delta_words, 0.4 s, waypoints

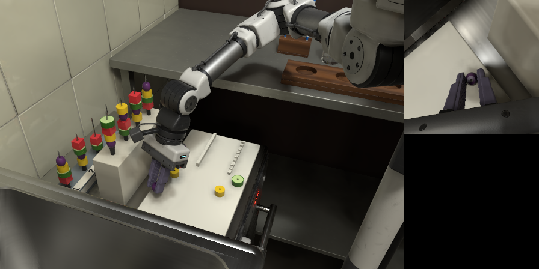R -103 608 620, -27 93 -27, -70 0 72, 19. Base. Camera 664, 1 59 81, 100 -1 0

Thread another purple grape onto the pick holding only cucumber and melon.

R left 10 up 99 away 8 ccw 1 close 3 B501499500
